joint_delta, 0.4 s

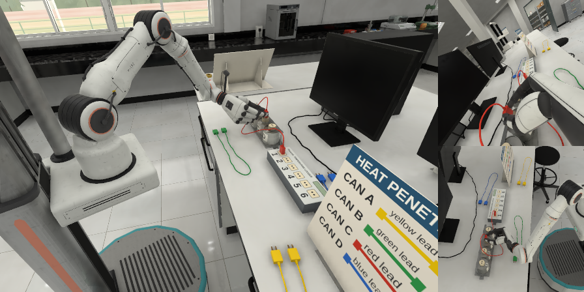R joints -26 52 91 126 -88 66, 752 35 118, 85 -36 -38, -41 -91 -4, 7, tips 23 47 176, 22 86 178, 9 63 89, -14 61 80, -31 60 72. Torso joints 533. Camera 75 -687 590, 42 71 -56, 85 -53 -4

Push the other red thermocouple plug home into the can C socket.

R502510495498508499493t500523492i504477492m500500500r500500500l501500500
